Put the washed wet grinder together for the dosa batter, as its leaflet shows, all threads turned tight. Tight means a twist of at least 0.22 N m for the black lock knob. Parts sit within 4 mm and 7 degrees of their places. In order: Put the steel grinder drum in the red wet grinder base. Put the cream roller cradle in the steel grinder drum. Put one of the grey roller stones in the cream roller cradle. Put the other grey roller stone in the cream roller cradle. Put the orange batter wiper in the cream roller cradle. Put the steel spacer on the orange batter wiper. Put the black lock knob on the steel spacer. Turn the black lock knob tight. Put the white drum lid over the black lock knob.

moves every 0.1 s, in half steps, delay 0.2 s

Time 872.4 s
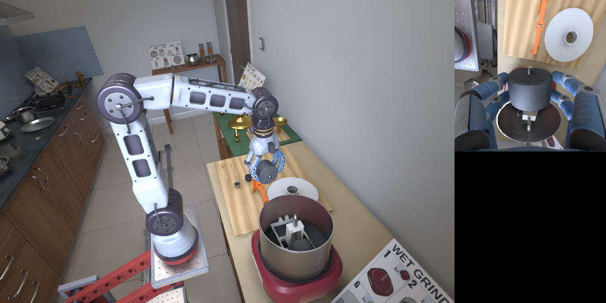C534 R517644421500600502591499541068t518458646i518542646m482541647r482458646e426559403

R545504404498514501500
R538520422498512499500
R528534444498510499500
R516544468
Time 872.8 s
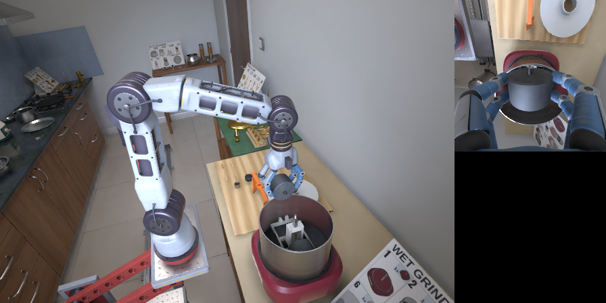C534 R527643397500600502596500529068t518458646i518542646m482541647r482458646e434559402

R505548488
R500538500
R501522502
R500508500
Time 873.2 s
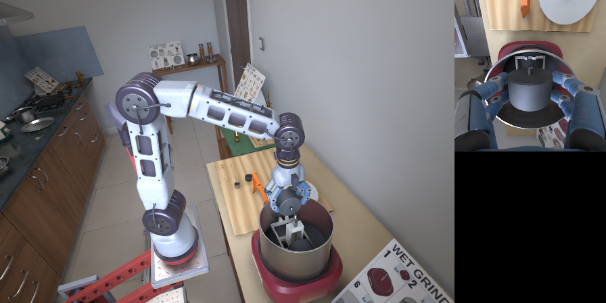C534 R530652391500600501597500525068t518458646i518542646m482541647r482458646e440560401

hold
hold
hold
R502506501
R502518501
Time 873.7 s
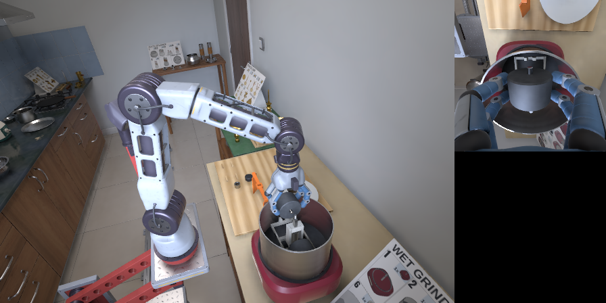C534 R530656391500600501597500526068t518458646i518542646m482541647r482458646e442560401

R501532502
R500544500
R500552500
R500552500
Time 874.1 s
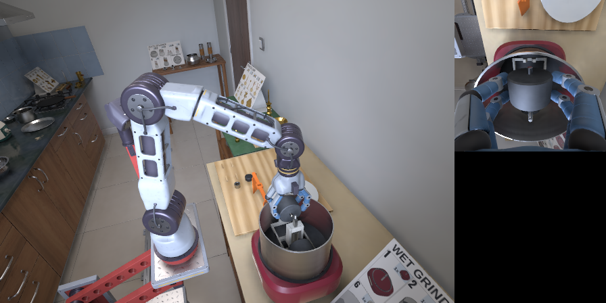C534 R530661392500600501597500526068t518458646i518542646m482541647r482458646e443560401

R500548500
R500544500
R498532501
R500522500
